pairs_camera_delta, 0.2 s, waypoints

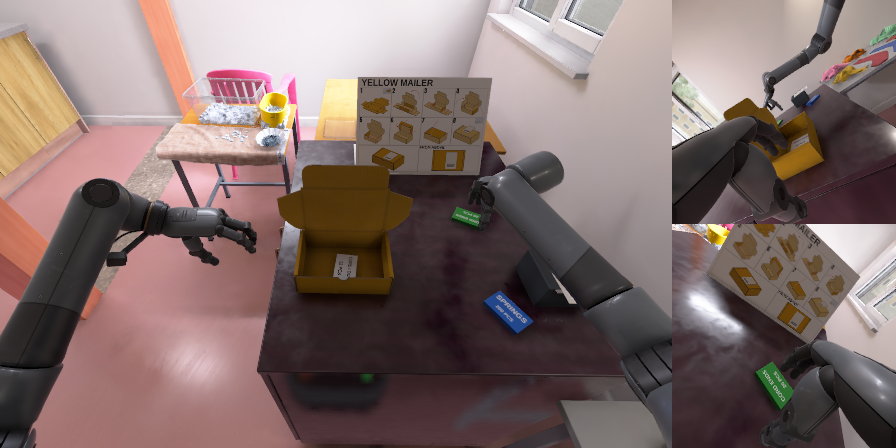R 367 -32 768, -1 70 71, 15 -70 69, 76, tips 16 0 124, 28 92 124, 6 93 125, -13 40 66. L -216 58 617, 37 60 71, -91 39 15, 72, tips 17 -3 123, 28 -91 125, 6 -91 125, -13 -41 67. Base. Head 0 46. Camera 1477, 0 -70 -72

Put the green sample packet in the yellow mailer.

R: position x=+8 y=-9 z=+14 rotation rx=+0.0 ry=+5.2 rz=+5.4 grip=-1 thumb thumb_x=+0 thumb_y=+0 thumb_z=+0 index index_x=+0 index_y=+0 index_z=+0 middle middle_x=+0 middle_y=+0 middle_z=+0 ring ring_x=+0 ring_y=+0 ring_z=-1 | L: position x=+0 y=+0 z=+0 rotation rx=-0.1 ry=-0.2 rz=+0.1 grip=-1 index index_x=+0 index_y=+0 index_z=+0 middle middle_x=+0 middle_y=+2 middle_z=+0 ring ring_x=+0 ring_y=+0 ring_z=+0 | base forward=+0 left=+0 turn_left=+0.0 | head pan=-0.5 tilt=+0.0
